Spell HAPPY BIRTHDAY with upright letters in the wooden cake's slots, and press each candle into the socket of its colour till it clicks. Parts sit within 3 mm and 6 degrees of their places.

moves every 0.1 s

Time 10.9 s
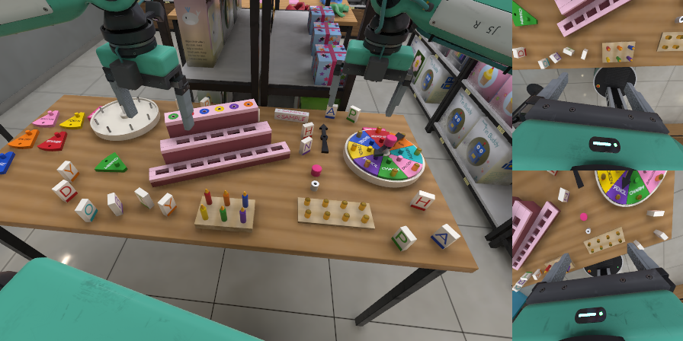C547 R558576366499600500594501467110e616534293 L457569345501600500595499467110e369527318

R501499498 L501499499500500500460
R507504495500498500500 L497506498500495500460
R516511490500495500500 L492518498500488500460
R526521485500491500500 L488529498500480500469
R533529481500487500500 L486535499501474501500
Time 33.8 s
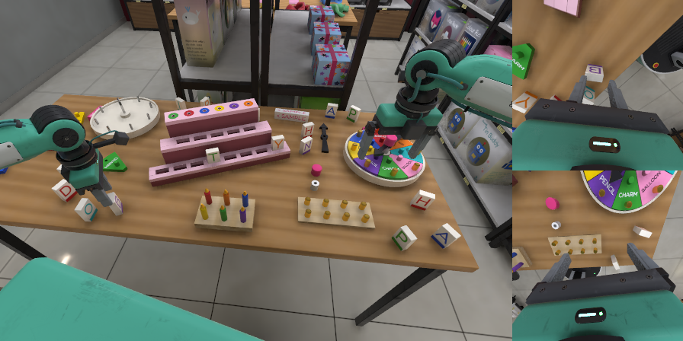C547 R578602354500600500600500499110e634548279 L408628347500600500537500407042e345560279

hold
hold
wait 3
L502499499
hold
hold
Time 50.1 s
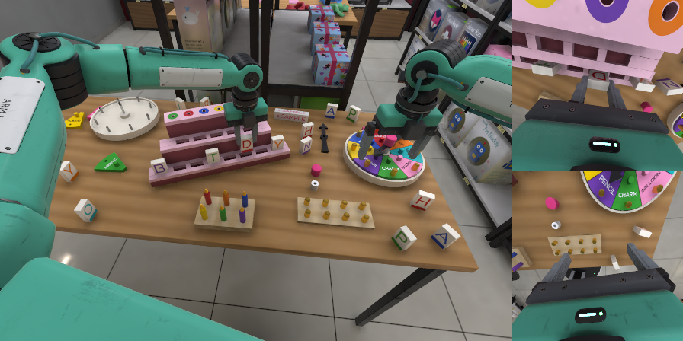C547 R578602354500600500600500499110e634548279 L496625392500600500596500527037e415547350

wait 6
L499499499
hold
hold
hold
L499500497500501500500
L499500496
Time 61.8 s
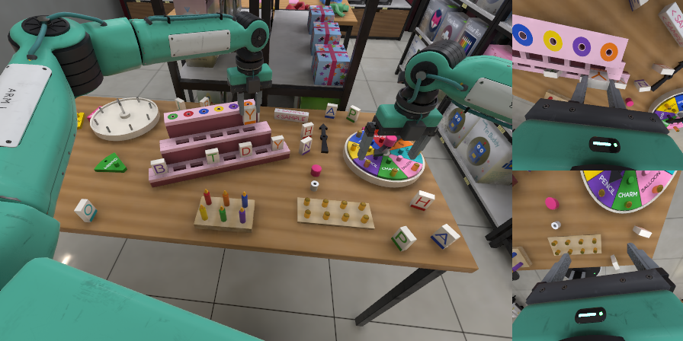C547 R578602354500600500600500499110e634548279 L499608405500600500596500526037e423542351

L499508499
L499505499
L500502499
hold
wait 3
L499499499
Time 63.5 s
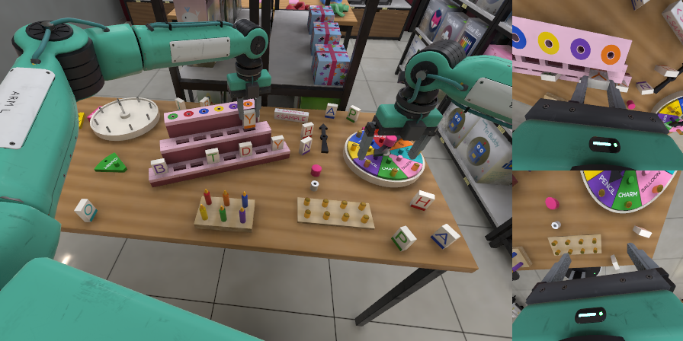C547 R578602354500600500600500499110e634548279 L498611405500600500597500526037e422543352

L500505499
L500507499
L500508499
L500508499
L500507498
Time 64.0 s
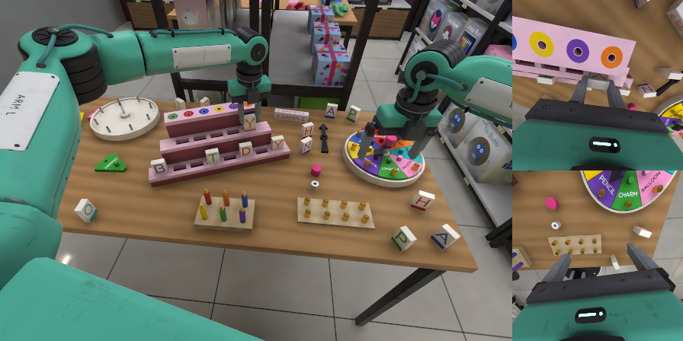C547 R578602354500600500600500499110e634548279 L499616405500600500597500526037e423546352

hold
hold
hold
L500499499500500500510
L500499499500500500505
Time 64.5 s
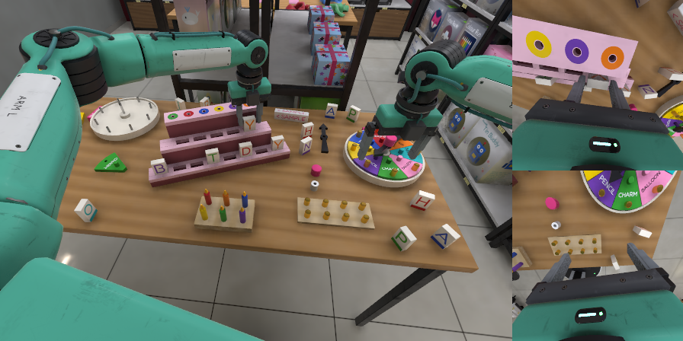C547 R578602354500600500600500499110e634548279 L499617405500600500597500526047e423546352

hold
hold
R505499497 L499493499
R515500494500501500500 L499483499
R521500492 L503475496e505488500
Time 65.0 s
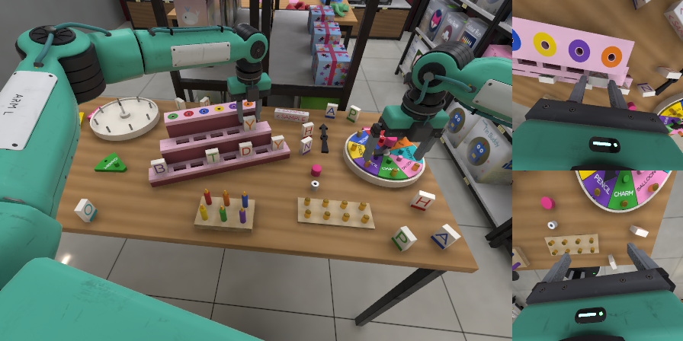C547 R582602352500600500600500498110e636548277 L499612405500600500597500526042e423545352

R522500491500501500500 L509474492
R516500493500501500500 L513476490
R508500497 L513480490
R501499499 L510486493
hold
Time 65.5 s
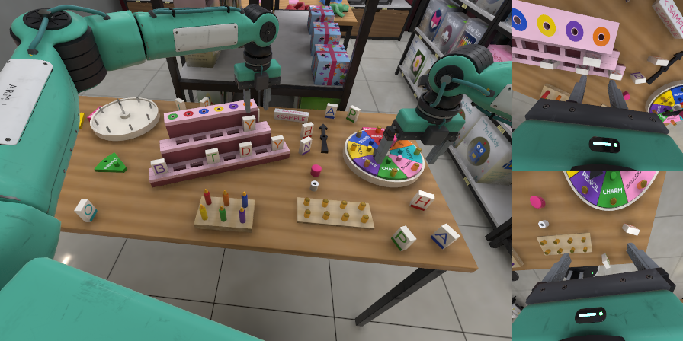C547 R588603350500600500600500497110e639549273 L504602401500600500597500526042e425539352

L501498498
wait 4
R499499499
hold
R499499499
hold
hold
hold
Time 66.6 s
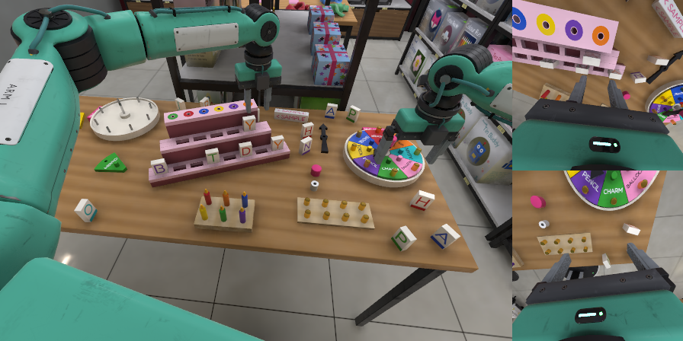C547 R587602350500600500600500497110e639549273 L504602401500600500597500526042e425539352

B505502504
B513507511
B522512519
B531516526
B538520532
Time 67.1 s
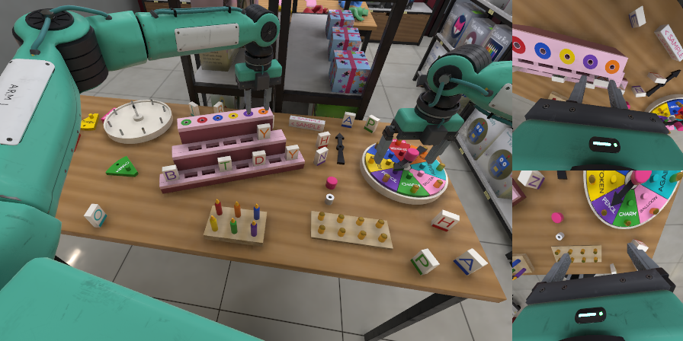C547 R587603351500600500600500497110e640549269 L504602402500600500597500526042e427540351

B543523536
B546525540
B549527543
B550528543
B549527541
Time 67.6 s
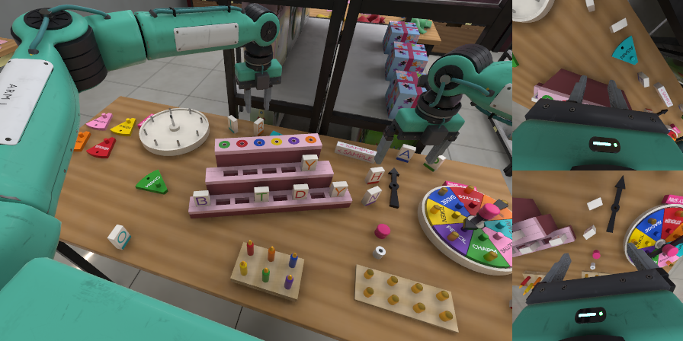C547 R587603350500600500600500497110e640549267 L504602401500600500597500526042e428539349

B545524539
B541522536
L500497496 B535519531
B527514523
B518509516
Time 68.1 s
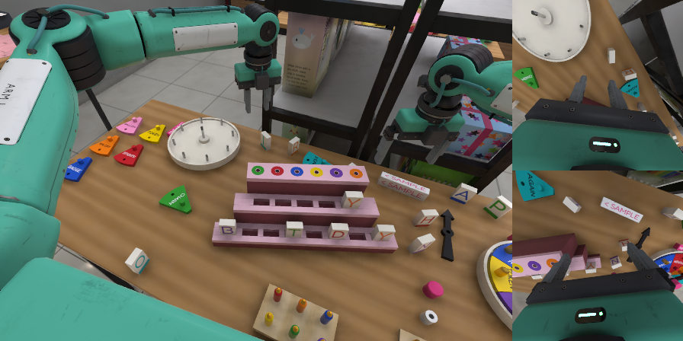C548 R587602350500600500600500497110e640549269 L504603400500600500597500526042e426539350

B510505509
hold
hold
hold
hold
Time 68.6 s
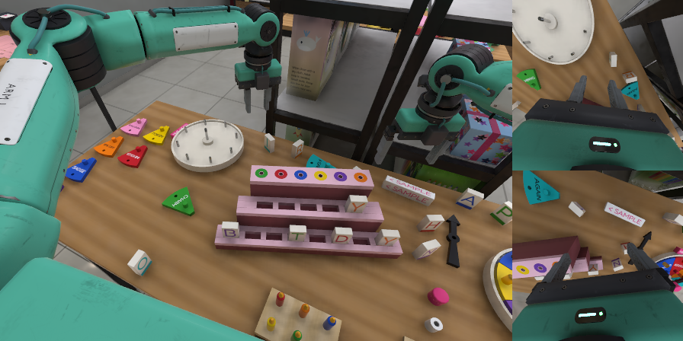C547 R587602350500600500600500497110e639549273 L504602401500600500597500526042e425539352

hold
hold
hold
L501499499500502500512
L505503502500509500500
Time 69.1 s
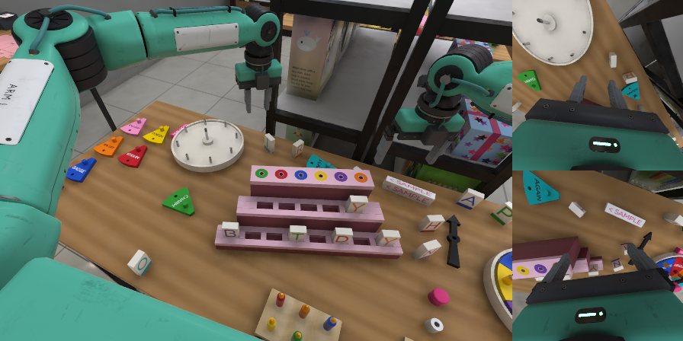C547 R587602350500600500600500497110e639549273 L505602401500600500597500523052e425539352

L510508505500518500500
L512511506500524500500
L513512506500527500500
L511514505500528500500e519510504
L510515505500528500500e518509503
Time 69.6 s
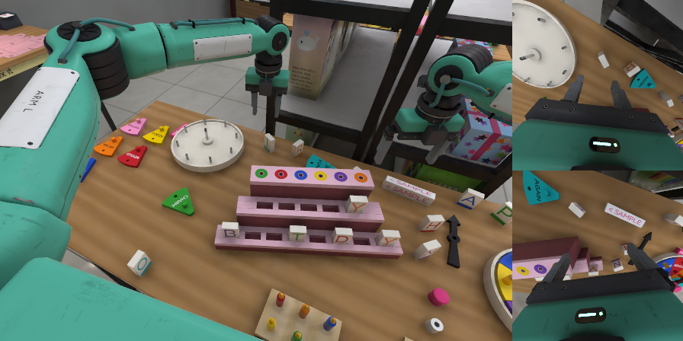C547 R587602350500600500600500497110e639549273 L511609404500600500598500481054e433544353

L509516504500528500500
L507518503500529500500
L506518503500529500500
L504518502500528500500
L503518501500528500500
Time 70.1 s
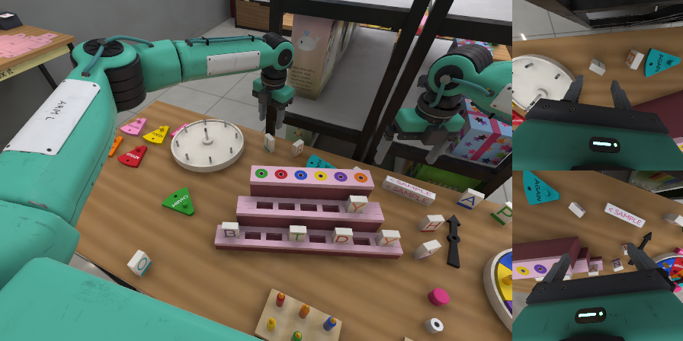C547 R587602350500600500600500497110e639549273 L515620406500600500571500430054e438551354

L502518500500527500500e509511501
L502517500500522500500e508508500
L500514499500514500500
L499510499500507500500
L499506499
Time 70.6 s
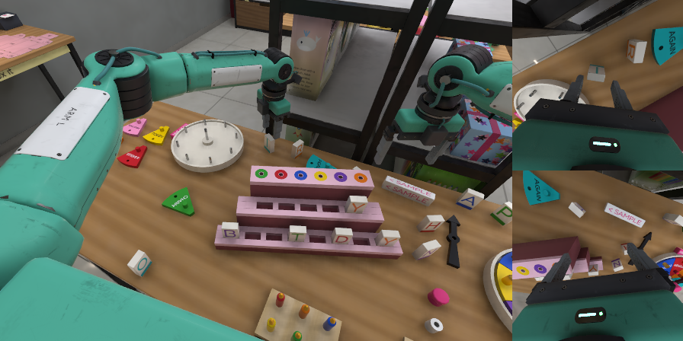C547 R587603350500600500600500497110e639549273 L516628407500600500548500412054e440555354

L499503499
L499501499
hold
L500500499
hold
hold
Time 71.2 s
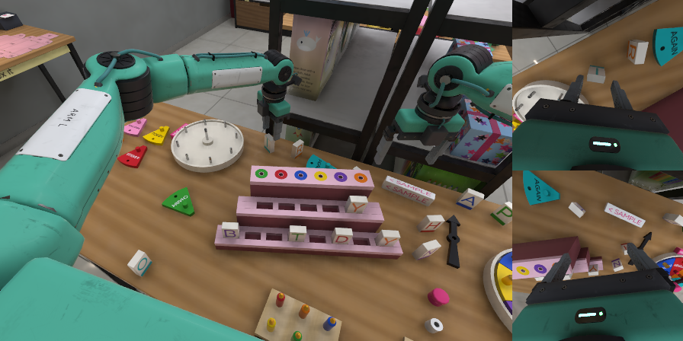C547 R587603350500600500600500497110e639549273 L516629407500600500548500412054e440556354

L498503498500499500500
L497509498500498500500
L497513498500498500500
L498514499
L499513500
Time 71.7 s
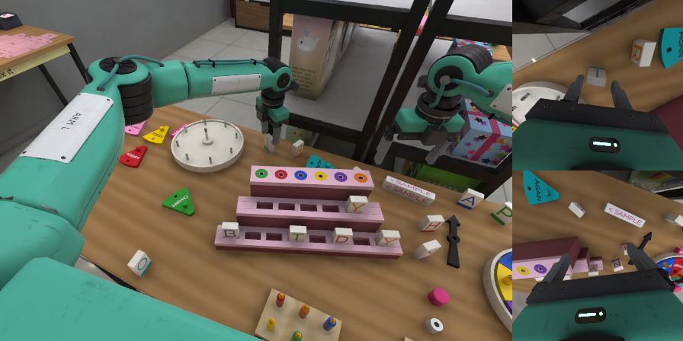C547 R587603350500600500600500497110e639549273 L515634406500600500550500414054e440559354

L500510499
L500505498
hold
hold
hold
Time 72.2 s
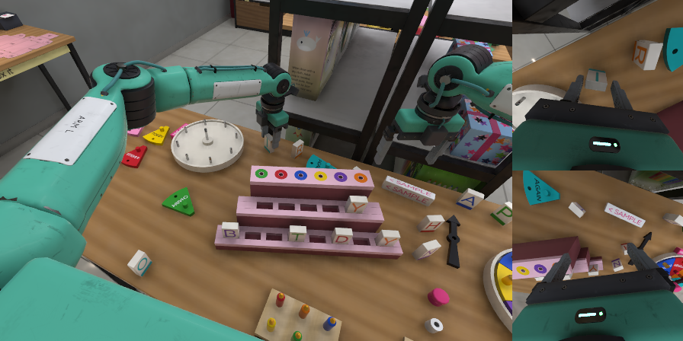C547 R587603350500600500600500497110e639549273 L515637406500600500550500413054e440561354

L499498500501500500474
hold
L499499499500500500500
hold
L500492498
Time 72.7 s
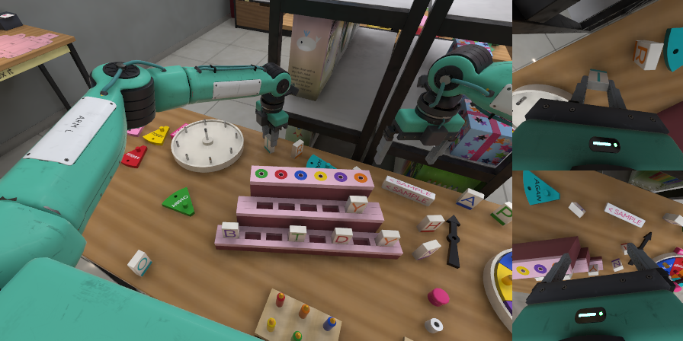C547 R587603350500600500600500497110e639549273 L515637406500600500550500414037e440560354

L500481497500499500500
L499468492500496500500e495483501
L497458483500491500500e488475499
L495455474500488500500
L494458466500487500500
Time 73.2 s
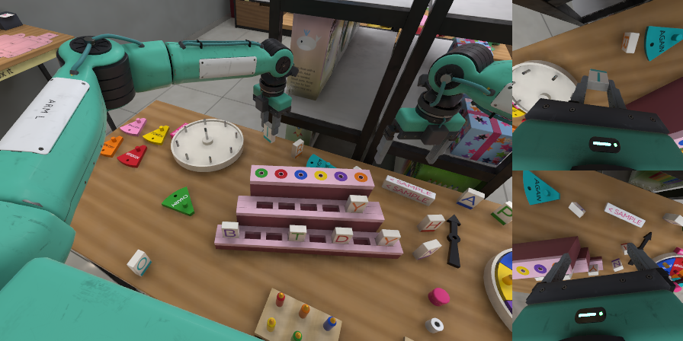C547 R587602350500600500600500497110e639549273 L514620400500600501560500420037e433550354

L494463461500487500500
L494466458499487500500e480481495
L493468455499486500500e480480494
L493471453500486500500e480481493
L493475452500487500500
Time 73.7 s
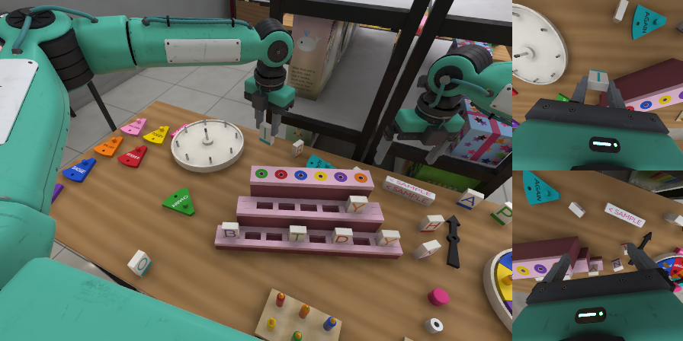C547 R587603350500600500600500497110e639549273 L509601375500600501579501439037e421539351

L493478451499487500500
L492481449499486500500
L492484448499486500500e486487493
L493488447499487500500
L493493446500487500500
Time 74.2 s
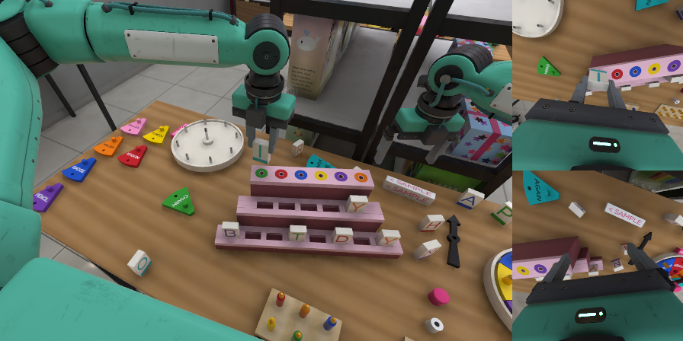C547 R587602351500600500600500497110e639549273 L505592348500600501592500461037e412531347

L493501447500487500500
L492509448499486499500e497497498
L493520453499486499500
L494532460500487500500
L496542470500489500500
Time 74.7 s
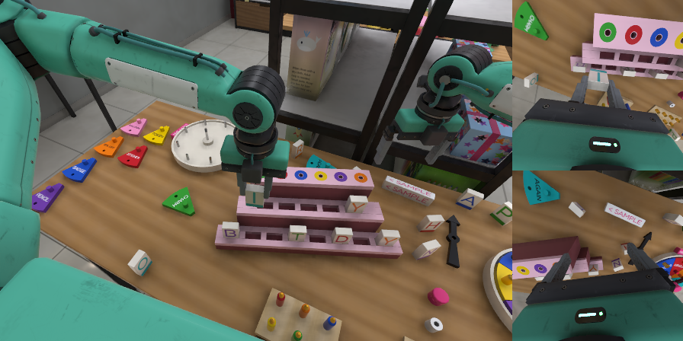C547 R587603351500600500600500497110e639549273 L500603324500600501599500485037e412532347

L498548482500491500500
L498545491500494500500e508523507
L499537496e507519505
L499526499
L499517499
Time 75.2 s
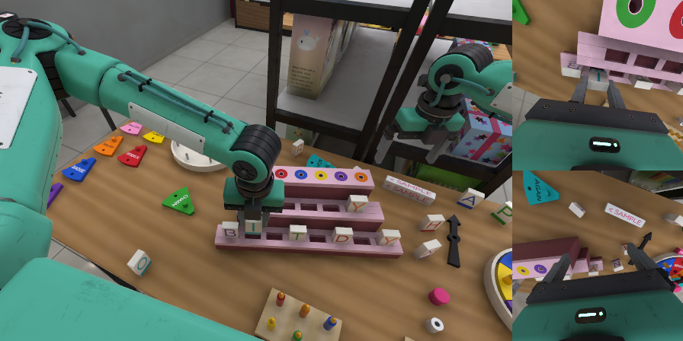C547 R587602351500600500600500497110e639549273 L500623320500600500600500492037e416542350

L500510499
L500506499
L500504500
hold
hold
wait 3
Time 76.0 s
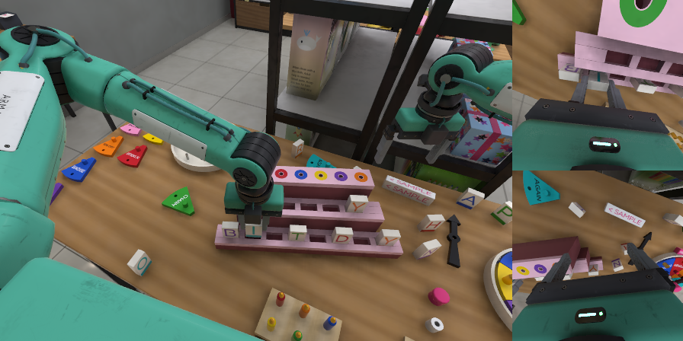C547 R587602351500600500600500497110e639549273 L500625321500600500600500492037e416544351

hold
L498500499
L498501498
L498501498
L499502499
L500505500
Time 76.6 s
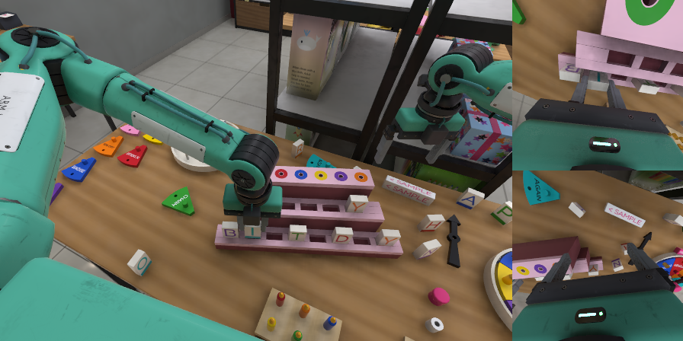C547 R587602351500600500600500497110e639549273 L499627320500600500600500492037e416545351

L500508499
L499508499
L499509499
L500504499
hold
hold
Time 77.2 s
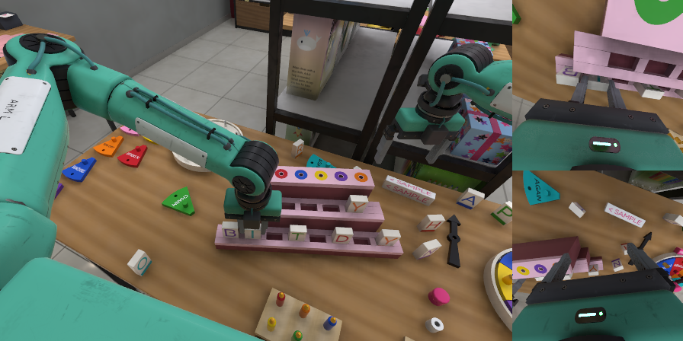C547 R587602351500600500600500497110e639549273 L499630320500600500600500492037e416547351

L500499499
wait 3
L499499499500500500510
L499499499500500500505
hold
hold
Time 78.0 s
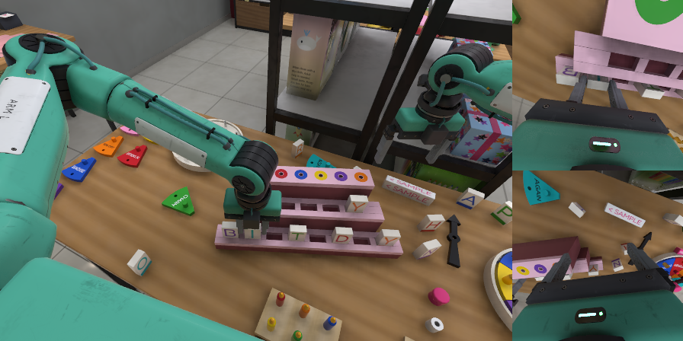C547 R587602351500600500600500497110e639549273 L499630320500600500600500492042e416547351

L500495499
L500484499
L501470499500499500500
L501458501500498500500
L504454508500495500500e494474495
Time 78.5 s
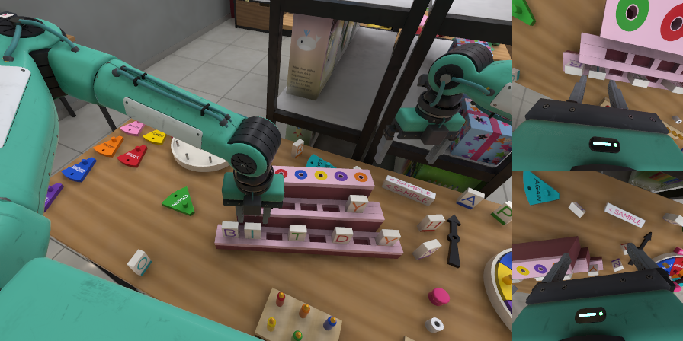C547 R587602351500600500600500497110e639549273 L500616321500600500600500494042e414541350

L510459521500491500500e499477496
L516468533500488500500e505486499
L520479542500487500500e510494502
L521488547500487500500e515498504
L522495548500487500500e519500505
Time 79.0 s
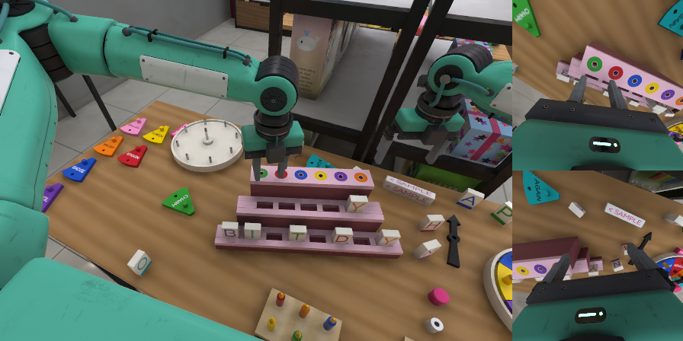C547 R587602351500600500600500497110e639549273 L510604342500600500599500517042e418534349

L522499548501487500500e521503506
L521503547501487500500e523505506
L521506548501486499500e526507506
L522509548501486499500
L522510547501487500500
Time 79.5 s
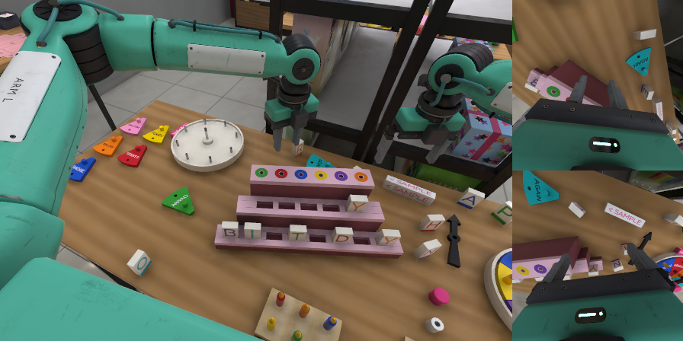C547 R587602351500600500600500497110e639549273 L521606366500600499592500539042e430536352

L521513546501487500500
L521516546501487500500e536515504
L520520545502487500500e540516503
L519523542502487500500e539520501
L517527537501488499500e538525500
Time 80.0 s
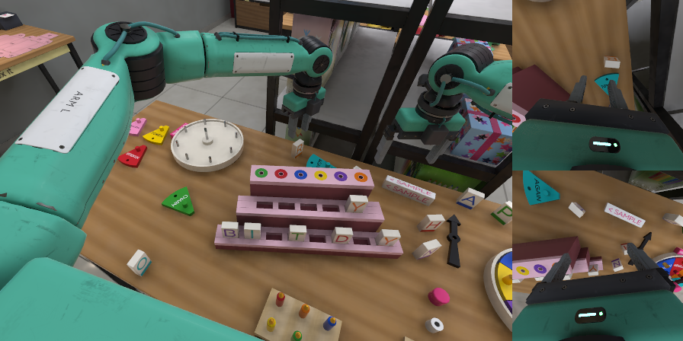C547 R587602350500600500600500497110e639549273 L533615390499600499580501560042e449544353

L513528529501490499500e534525499
L507525517e524521499
L503519507e515514499
L500512501501500500500
L499507500
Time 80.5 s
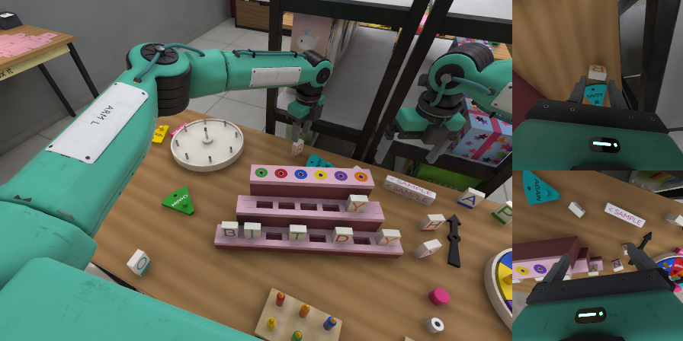C547 R587602350500600500600500497110e639549273 L538627399500600500574501568042e459552352

L499503499
L499502499
hold
hold
hold
L500504498500500500512
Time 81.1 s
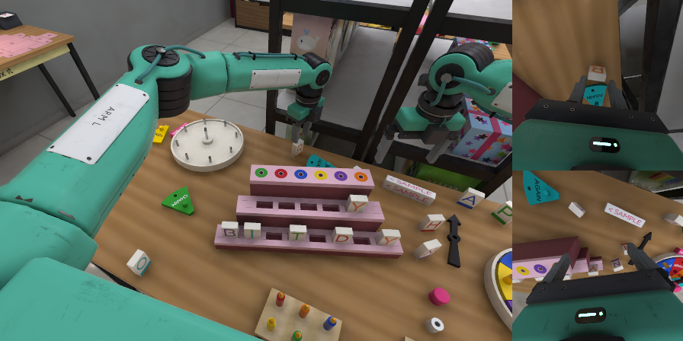C547 R587602350500600500600500497110e639549273 L538628399500600500574500567042e459553352

L500509498
L500514498
L499515499
L499513499
L499509499
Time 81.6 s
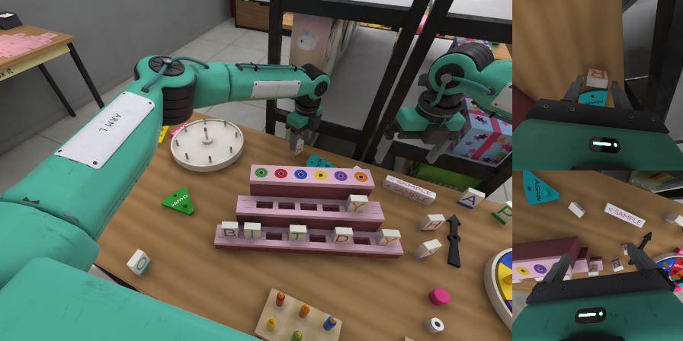C547 R587602350500600500600500497110e639549273 L538636399500600500574501567054e460557352

L499504499
hold
L499499499
hold
L499499499501500500474
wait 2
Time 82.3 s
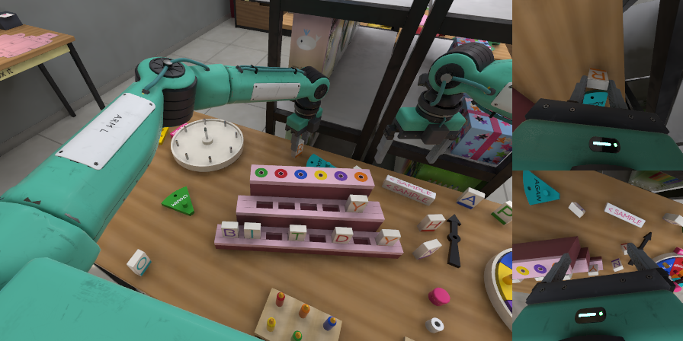C547 R587602350500600500600500497110e639549273 L538637399500600500574500567037e460558352

hold
L499497499
L499487498
L498474496500502500500
L496462489500506500500e491477501
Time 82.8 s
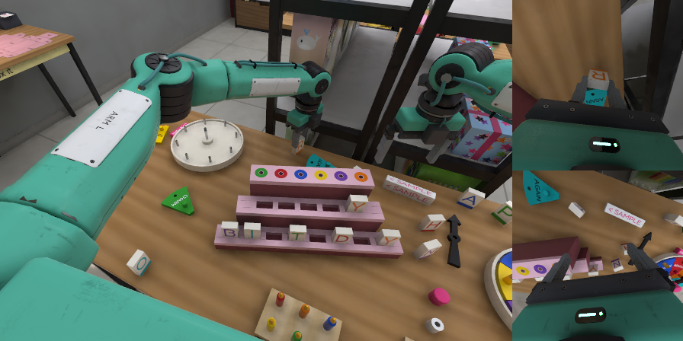C547 R587602350500600500600500497110e639549272 L538631398500600501575500567037e459555352

L494456480499509500500
L491456472499510500500
L489461466499511500500
L488464462499511500500
L488466459499512500500e477477497
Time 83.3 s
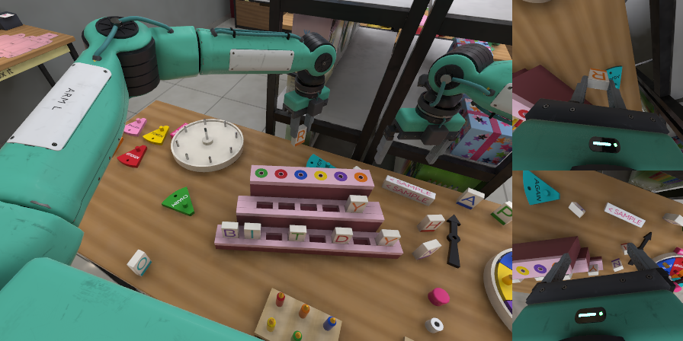C547 R587602350500600500600500497110e639549273 L533610384500600501586500551037e445541353

L487469457499512500500
L487473456499511500500
L486476454499511500500
L486479453500511501500
L486482451500511501500e485486495
